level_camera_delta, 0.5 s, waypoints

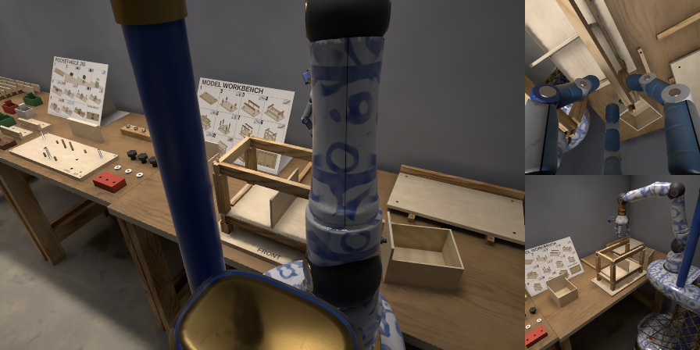R 140 391 739, -2 100 2, 100 2 2, 36, tips 0 -26 147, 23 13 147, -22 13 147. Base. Camera 697, -3 56 83, 100 5 0

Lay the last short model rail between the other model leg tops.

R610520490498580500499t500500500i500500500m499500500 B500500500
